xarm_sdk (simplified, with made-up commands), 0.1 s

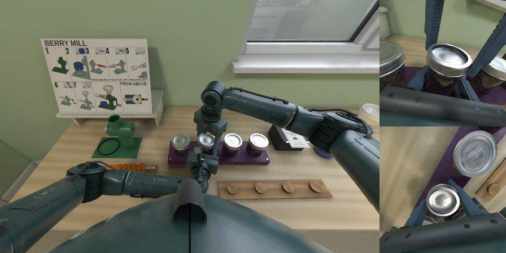R 462 -69 115, 0 0 -100, -71 -71 0, 71. L 462 -69 61, 93 -23 -29, -24 -97 0, 64. Base. Head 0 47. Camera 109 0 565, 68 0 -73, 0 -100 0
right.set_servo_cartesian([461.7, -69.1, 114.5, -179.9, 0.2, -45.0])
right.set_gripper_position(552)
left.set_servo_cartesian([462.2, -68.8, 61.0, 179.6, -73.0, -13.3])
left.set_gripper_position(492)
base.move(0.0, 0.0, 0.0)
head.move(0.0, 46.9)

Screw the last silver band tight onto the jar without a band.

right.set_servo_cartesian([461.6, -69.1, 110.0, -179.8, 0.2, -45.0])
right.set_gripper_position(475)
left.set_servo_cartesian([462.2, -68.8, 60.9, 180.6, -72.9, -14.3])
left.set_gripper_position(416)
head.move(0.1, 46.9)
